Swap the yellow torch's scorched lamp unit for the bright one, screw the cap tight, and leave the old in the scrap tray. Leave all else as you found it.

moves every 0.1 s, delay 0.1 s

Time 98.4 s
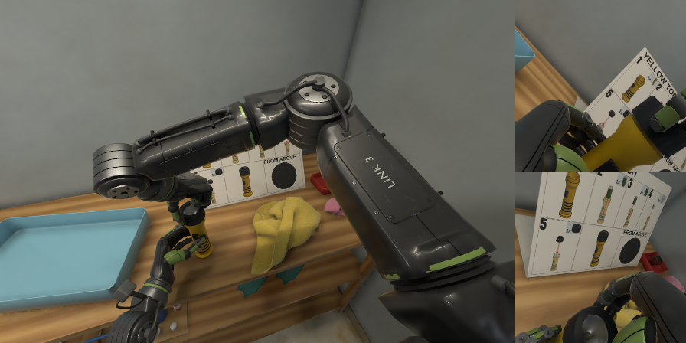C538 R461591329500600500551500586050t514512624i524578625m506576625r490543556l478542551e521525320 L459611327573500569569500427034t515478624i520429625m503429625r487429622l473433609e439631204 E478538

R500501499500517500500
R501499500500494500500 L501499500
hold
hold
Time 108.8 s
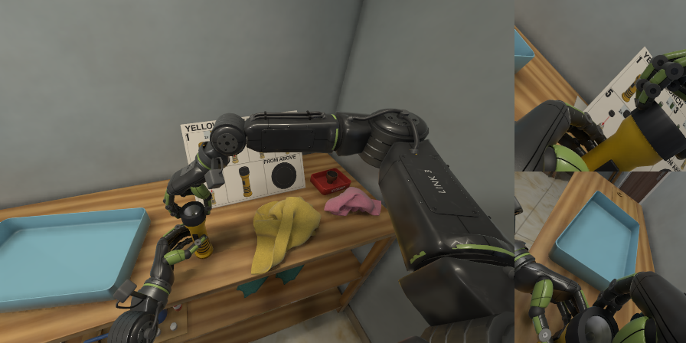C538 R460591328500600499400500500050t515513624i523579625m506579625r490540560l479540554e559541328 L459611327573500569569500427034t515478624i521430625m504429625r487429622l472433609e439631203 E478538

R500499500501526500500
R500500499500526500500m500483495r500501498l500501498
R500500499500526500500
R500500500500524500500t506535491r500501498
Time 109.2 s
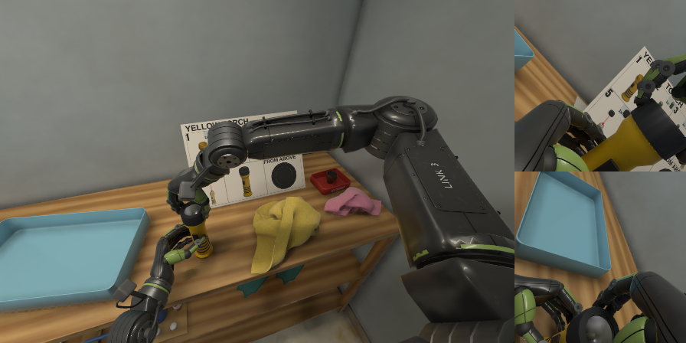C538 R460591328500600500407500537050t512514624i524579625m506579625r490541558l478541552e559535327 L459611327573500568568500427034t515478624i521429625m504429625r487429622l472433609e439631204 E478538

R500499500500518500500
R501499500500512500500
R500500499500509500500
R500500499500509499500
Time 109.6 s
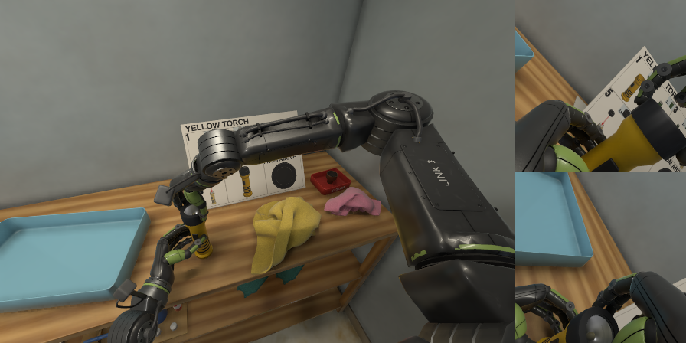C538 R460591329499600500418500558050t512514624i524579625m506579625r490542556l478541551e556533327 L459611327573500568568500427034t515478624i521429625m504429625r487429622l472433609e439631204 E478538

R500499499500500500500t509535491r500501499l500501499 L500499499500500500500
hold
hold
hold
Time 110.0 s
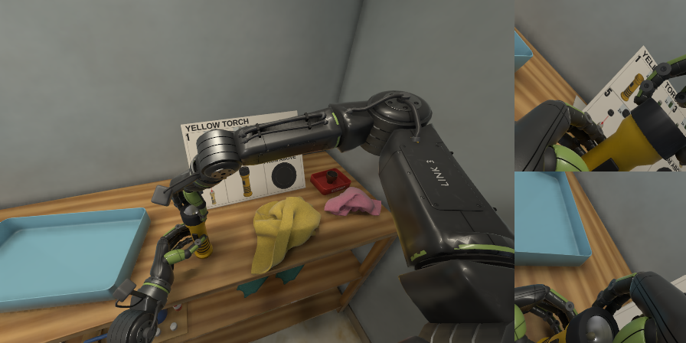C538 R460591329500600500419500558050t513514624i524579625m506579625r490543556l478542550e556533327 L459611327574500568568500426034t515478624i521429625m504429625r487429622l472433609e437630204 E478538

hold
R500499499500503500500t509535491m499482495
R500499499500505500500
R500499499501506500500
R501499499501505500500
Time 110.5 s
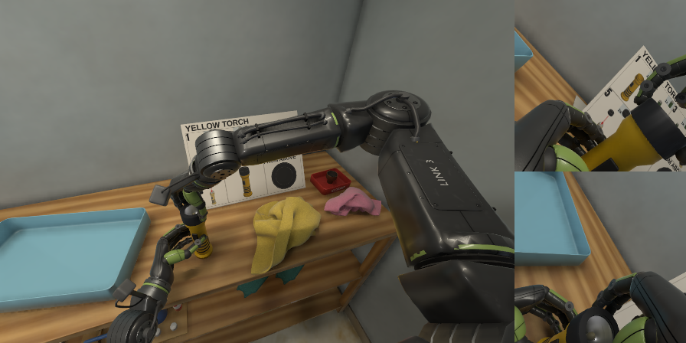C538 R460591329500600499420500561050t513514624i524579625m506580625r490543555l478542550e555533327 L459611327574500568568500426034t515478624i521429625m504429625r487429622l472433609e437630204 E478538

R501499499500504500500t511536491 Lt504460484m501514495l501501500
hold
hold
R500499499500505500500
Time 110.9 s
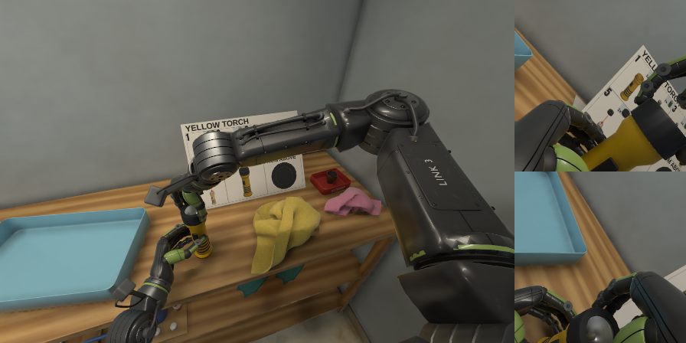C538 R460591328500600500423500564050t512514624i524578625m506580625r490543555l478542550e555533327 L459611327574500567567500426034t515478624i521429626m504429626r487429622l473432609e437630204 E478538

R500499499500508500500
R500499499501507501500t512536490i497482496
hold
R501499499500502500500t514536491
